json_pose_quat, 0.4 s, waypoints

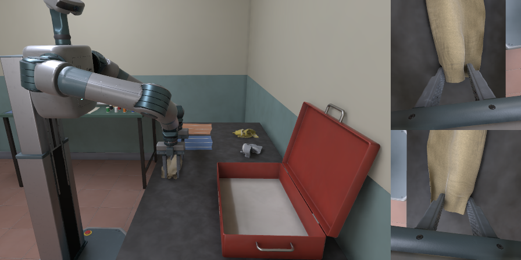R 499 -12 14, 0 3 -100, 100 0 0, 48. L 501 191 13, -1 -3 -100, -100 0 1, 48. Base. Camera 665 -1166 625, -4 95 -31, 100 4 -1
{"right": {"position": [0.499, -0.012, 0.014], "rotation": [0.011, -0.707, -0.707, -0.011], "gripper": 0.048}, "left": {"position": [0.501, 0.191, 0.013], "rotation": [0.014, 0.706, -0.708, 0.010], "gripper": 0.048}, "base": [0.000, 0.000, 0.000]}

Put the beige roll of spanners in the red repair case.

{"right": {"gripper": 0.038}, "left": {"position": [0.500, 0.190, 0.013], "rotation": [0.011, 0.706, -0.708, 0.012], "gripper": 0.038}}
